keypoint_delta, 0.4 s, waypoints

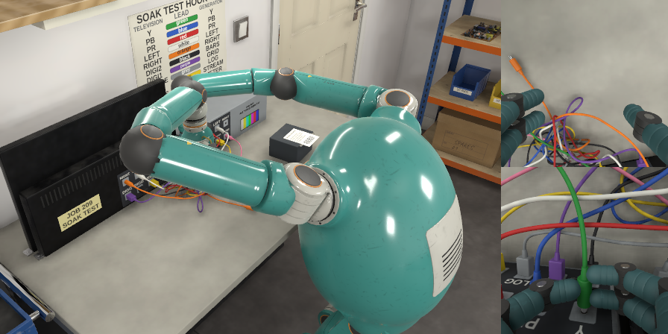R -172 852 1319, 9 99 13, -55 16 -82, 5, tips 0 -12 128, 12 10 130, -12 11 131. L -127 761 1043, 5 100 -4, -83 2 -56, 75, tips 0 46 146, 12 -46 147, -12 -46 147. Base. Camera 1785, 0 57 82, 100 -1 0

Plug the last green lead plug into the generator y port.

R496500503497501496503499504t500511494i500490495m500489494 L500500500504500503496500498t500501499i500500500m500500500 B500500500
